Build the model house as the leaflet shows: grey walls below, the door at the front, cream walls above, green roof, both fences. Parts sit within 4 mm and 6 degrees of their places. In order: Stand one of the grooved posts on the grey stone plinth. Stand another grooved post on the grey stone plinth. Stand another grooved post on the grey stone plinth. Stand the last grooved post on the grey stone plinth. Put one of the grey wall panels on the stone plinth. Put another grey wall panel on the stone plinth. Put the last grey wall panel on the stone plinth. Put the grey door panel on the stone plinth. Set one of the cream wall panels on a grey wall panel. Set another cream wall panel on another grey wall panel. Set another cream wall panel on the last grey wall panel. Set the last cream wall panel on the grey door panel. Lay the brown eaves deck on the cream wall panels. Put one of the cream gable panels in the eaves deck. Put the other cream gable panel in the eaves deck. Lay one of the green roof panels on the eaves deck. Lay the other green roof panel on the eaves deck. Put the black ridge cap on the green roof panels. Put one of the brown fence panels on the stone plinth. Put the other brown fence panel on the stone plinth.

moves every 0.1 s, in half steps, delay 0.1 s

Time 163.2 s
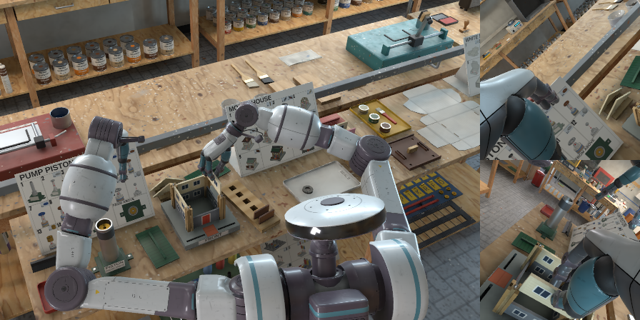C541 R490813590491600498412491454001t521547653i534568655m509569654e623781579 L415786572499600500515500401119t522514652i530370654m506370654e399795454

R500506500
R500504500
hold
hold
R500508500
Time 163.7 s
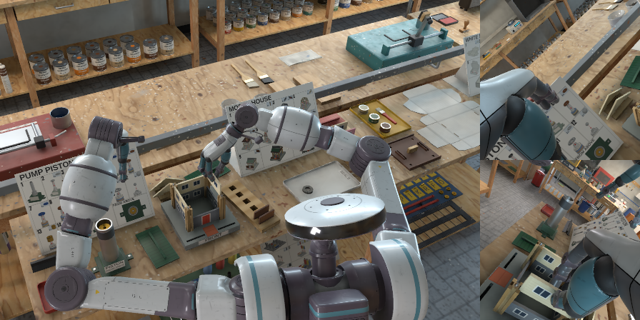C541 R490814590491600498412491454001t521547653i534568655m509569654e623782579 L415786572499600500515500401119t522514652i530370654m506370654e399795454

R500518500
R500528500
R500532502e500514502
R500536500e502514502
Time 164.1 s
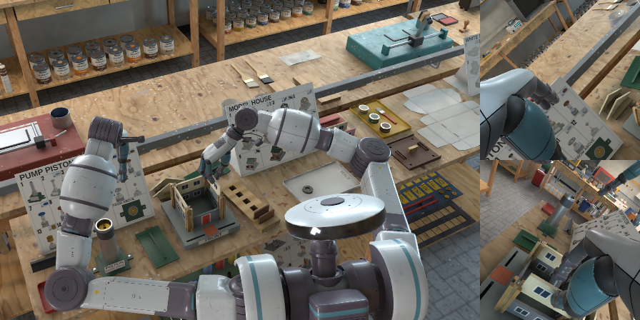C541 R490818590491600498412491454001t521547653i534568655m509569654e623785580 L415786572499600500515500401119t522514652i530370654m506370654e399796454

R500536500e506514500
R500528500
R500522500
R500518498
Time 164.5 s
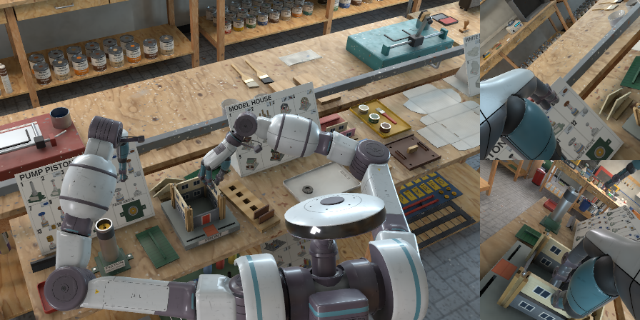C541 R490825590491600498412491454001t521547653i534568655m509569654e624788580 L415786572499600500515500401119t522514652i530370654m506370654e399795453

R500510500
R500504502
hold
hold
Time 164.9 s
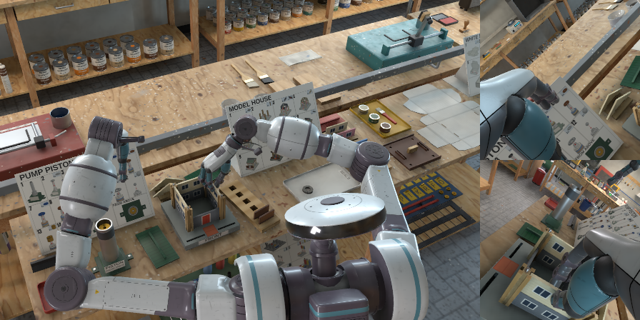C541 R490827590491600498412491454001t521547653i534568655m509569654e624789580 L415786572499600500515500401119t522514652i530370654m506370654e399795453

hold
R500502500t501510497i499495498m500495498
R500504500t500503499i500498499m500498499
Rt500499500i500501500m500501500
hold
Rt500499500i500501500m500501500
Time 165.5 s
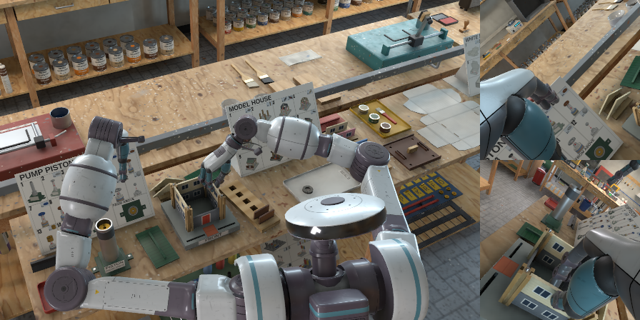C541 R490827590491600498412491454005t521545653i534570655m509570654e624789580 L415786572499600500515500401119t522514652i530370654m506370654e399795453

Ri500501500m500501500
Rt500497500i500503500m500503500
Rt500495500i500505500m500505500
Rt500496500
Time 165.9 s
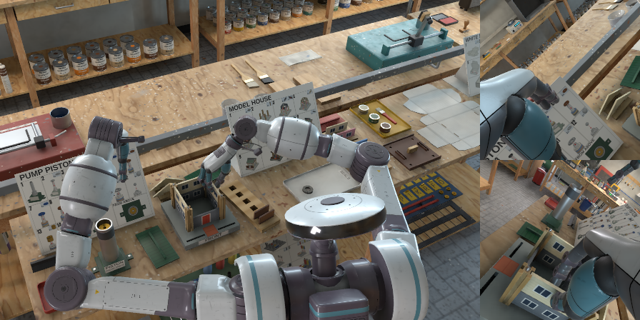C541 R490827590491600498412491454010t521543653i534572655m509573654e624789580 L415786572499600500515500401119t522514652i530370654m506370654e399795453

hold
Rt501503500i500498500m500498500
R500494500i500499500m500499500
R500488500t501507498i499497499m500497499
R500480500t500501500i500499500m500499500
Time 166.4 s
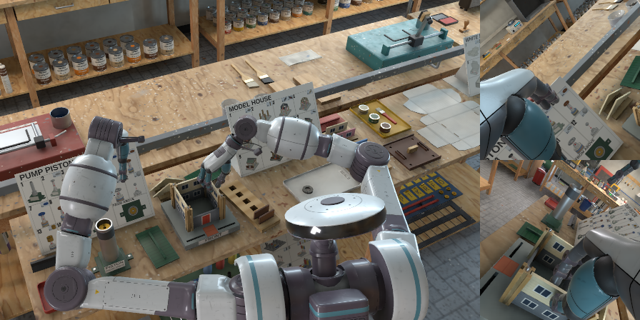C541 R490827590491600498412491454010t521543653i534573655m509574654e624788580 L415787572499600500515500401119t522514652i530370654m506370654e399795453

R500474500t500504499i500498499m500498499
R508466505500502500500t500507498i500496499m500496499
R519460513500506500500t500498500i500500501m500500501e520472499
R538462525500512500500t500499500i500501500m500500501e540468497
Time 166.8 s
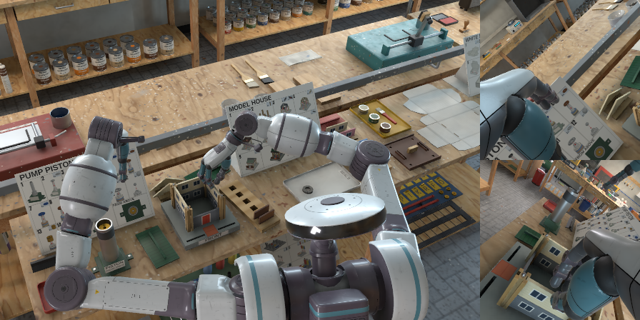C541 R492820592491600498411491456001t522549651i533570654m509570654e625785580 L415787572499600500515500401119t522514652i530370654m506370654e399795453

R557470536500518500500t500495502i500502501m500502501
R576478551500522500500
R586488556500526500500t500498501e584494490
R591496562500528502500e589492486
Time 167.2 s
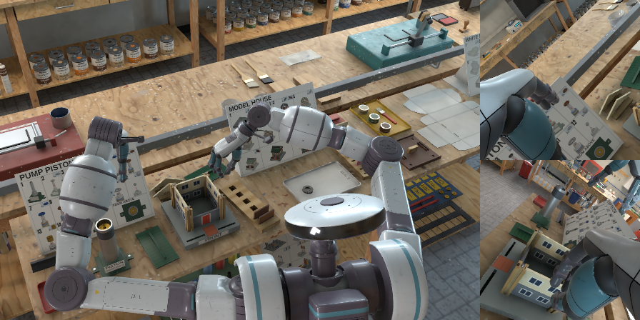C541 R504815600490600499406491468008t522544653i534572655m509572655e640781578 L415786572499600500515500401119t522514652i530370654m506370654e399796453

R589500562498528502500e583496484
R589504562498526500500e581498480
R588510560500526500500e579502478
R589508562502528500500e575498477
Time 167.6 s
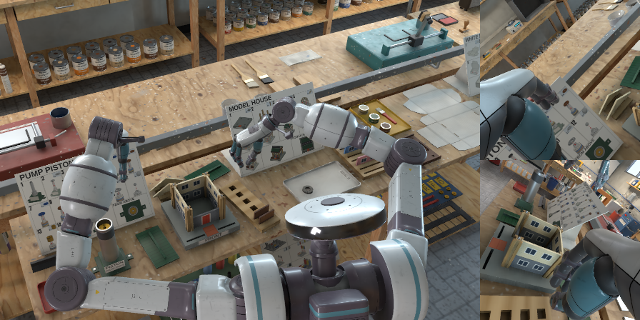C541 R523815613489599501401489487008t522544653i534572655m509572655e658781574 L415786572499600500515500401119t522514652i530370654m506370654e399795453

R589508562500528500500e567500477
R587506564500528500500e564504475
R587510564500528500500e558502476
R585510566500526500500e552502476
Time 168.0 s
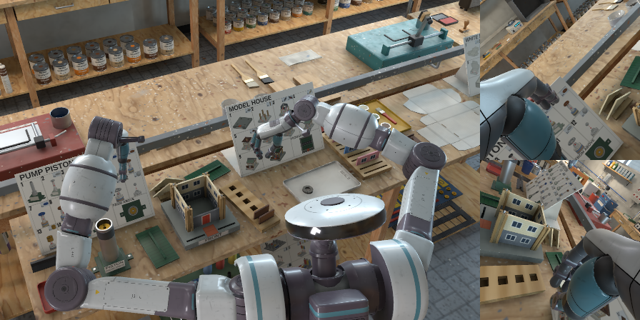C541 R542817626489599503401489508008t522544653i534572655m509572655e671782569 L416787572499600500515500401119t522514652i530370654m506370654e399796454

R583506568502526502500e548498477
R583510568502528502500
R581508571500528500500
R579510573500526500500e529502484
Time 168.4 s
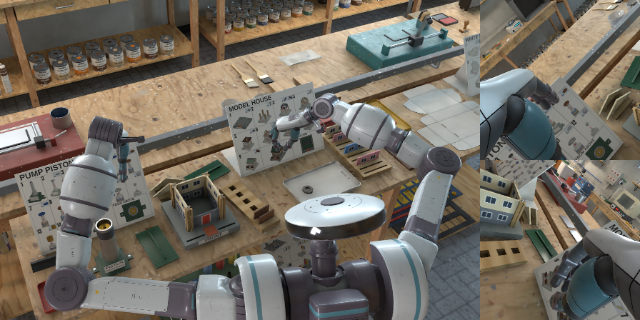C541 R560819641489599506405487528008t522544653i534572655m509572655e680782565 L416786572499600500515500401119t522514652i530370654m506370654e399795453

R579510575502526500500e527498484
R579510575502528500500e523502486
R575508575502528500500e517500489
R576508577502526500500e510498493
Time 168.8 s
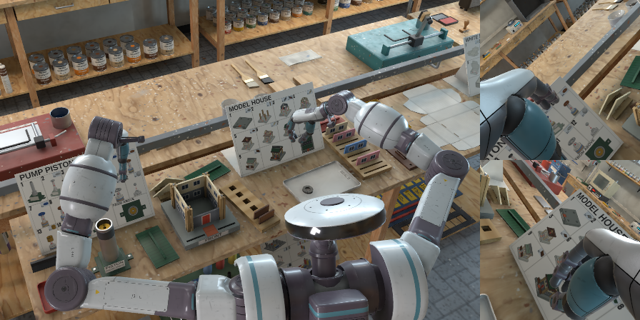C541 R579821658490599508413487548008t522544653i534572655m509572655e685783562 L415786572499600500515500401119t522514652i530370654m506370654e399796454

R574508577502526502500e506502498
R572510579502526502500e500500500
R572514579502526500500
R570506581502526500500
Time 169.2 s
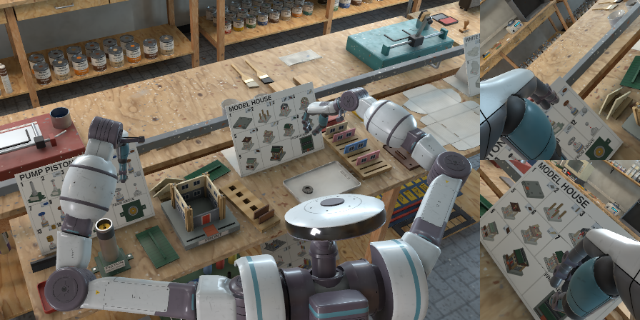C541 R593823673490599510422486561008t522544653i534572655m509572655e685783562 L415786572499600500515500401119t522514652i530370654m506370654e399795453

R572514579502528500500
R570514581502528500500
R570518581502526500500e475502514
R568524581502526500500e467502518
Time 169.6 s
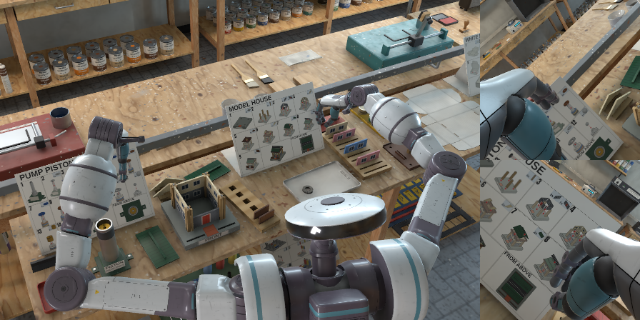C541 R609825690491599512436486575008t522544653i534572655m509572655e680784565 L415786572499600500515500401119t522514652i530370654m506370654e399795453

R568526579504526500500e465508518
R557532568504522500500e465514518
R548538557502518500500
R533542540502514500500
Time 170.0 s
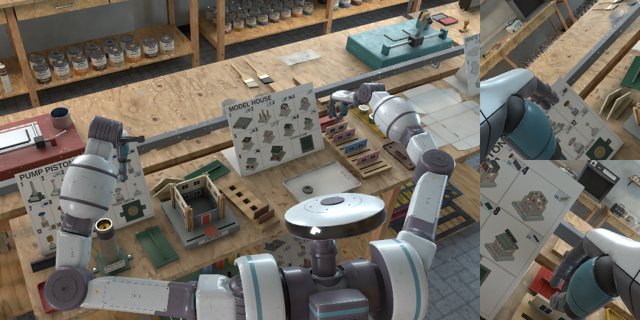C541 R622831705492599514450484585008t522544653i534572655m509572655e672787569 L416787572499600500515500401119t522514652i530370654m506370654e399796454

R518540525502510498500
R507532512
R500518504
R498508500
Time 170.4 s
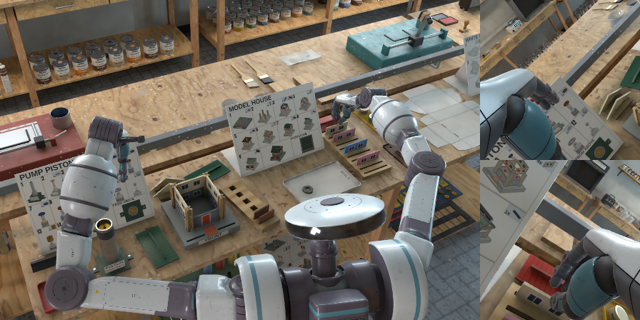C541 R626838710494599514455484588008t522544653i534572655m509572655e669791570 L415786572499600500515500401119t522514652i530370654m506370654e399796454

hold
hold
R498508502
R498518506
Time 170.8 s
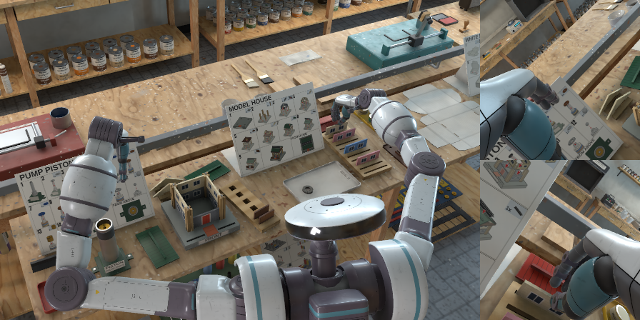C541 R626839710494599515454484588008t522544653i534572655m509572655e669791570 L415786572499600500515500401119t522514652i530370654m506370654e399796454

R498528506502500500500
R498530504
R500526500
R502522498
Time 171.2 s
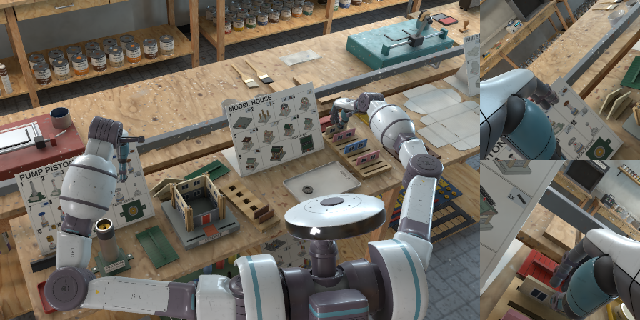C541 R626845711494599515454484587008t522544653i534572655m509572655e669794571 L415787572499600500515500401119t522514652i530370654m506370654e399796454

R502516498
R500510498
hold
hold
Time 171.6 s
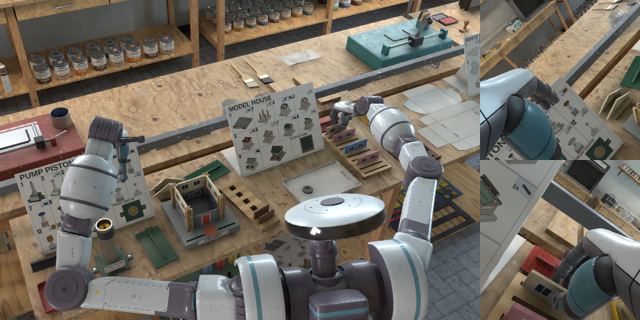C541 R626847710494599516454484587008t522544653i534572655m509572655e669795570 L415786572499600500515500401119t522514652i530370654m506370654e399796454

hold
R502500500t500504500i500496500m500496500
Rt500505500i500495500m500495500
Rt500505500i500494500m500495500
Rt500502499i500498499m500499499
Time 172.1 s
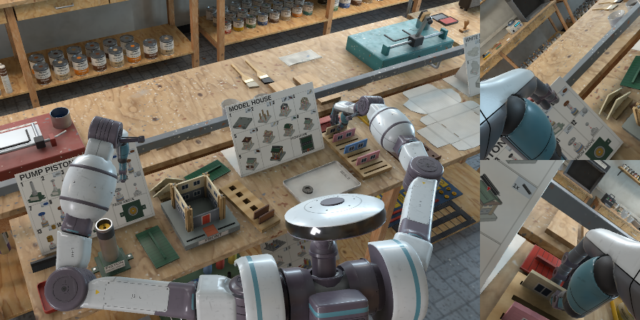C541 R626847710494599516454483587003t522546654i534569655m509569655e669795570 L415786572499600500515500401119t522514652i530370654m506370654e399796454

Rt501507497i499497498m500497498
Rt501513495i499495497m499495497
Rt501514495
Ri499494498m499494497
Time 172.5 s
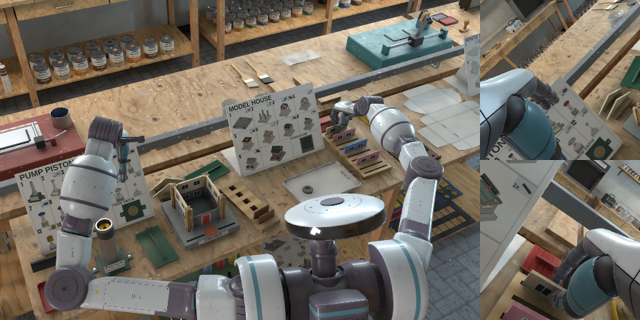C541 R626848710494599516454484587002t522547653i534569654m509569654e669796570 L415787572499600500515500401119t522514652i530370654m506370654e399796454

Rt501512496
hold
hold
R500496500
R500492500e500490500
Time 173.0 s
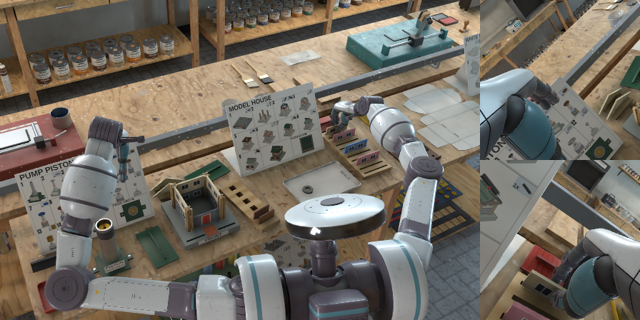C541 R626848710494599516454484587001t522547653i534569654m509569654e669795570 L415786572499600500515500401119t522514652i530370654m506370654e399796454

R500486500e500488500
R500484500e500490500
R500482500e498490502
R500478500
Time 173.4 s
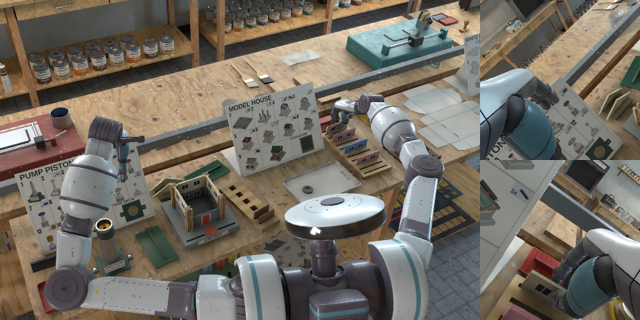C541 R626845710494599516454483587001t522547653i534569654m509569654e669793570 L415786572499600500515500401119t522514652i530370654m506370654e399796454

R498464498
R498450498
R496430494
R491418489
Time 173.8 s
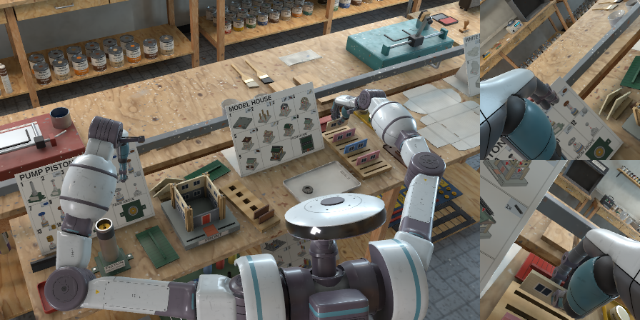C541 R626836710494599516454483587001t522547653i534569654m509569654e670789570 L416787572499600500515500401119t522514652i530370654m506370654e399795454

R483406479e514450493
R474400470e519440487
R465404454498498500500e527444482
R454412443e531448478
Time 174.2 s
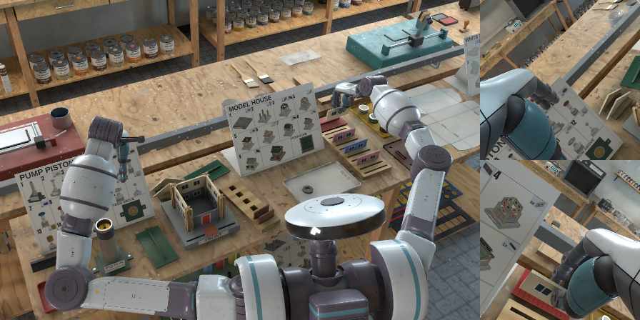C541 R622816705494599516455483587001t522547653i534569654m509569654e674777567 L415786572499600500515500401119t522514652i530370654m506370654e399795454

R449430433
R441440428498500500500
R436458420
R432468417
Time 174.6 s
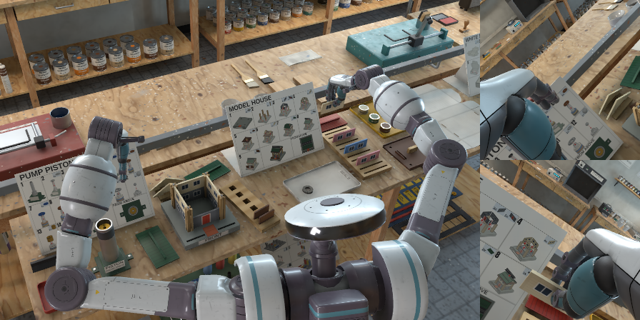C541 R610802691494599515454484587001t522547653i534569654m509569654e682769562 L415786572499600500515500401119t522514652i530370654m506370654e399796454

R432478415e525474480
R430488413496498500500e519470481
R430494413
R428498413
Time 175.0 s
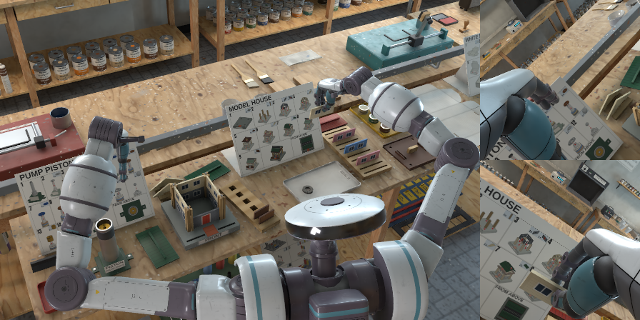C541 R595798673494599515454484587001t522547653i534569654m509569654e687764557 L415786572499600500515500401119t522514652i530370654m506370654e399796454

R426502413
R426502415496500498500e496480496
R426500415e490476499
R424500415e484478503
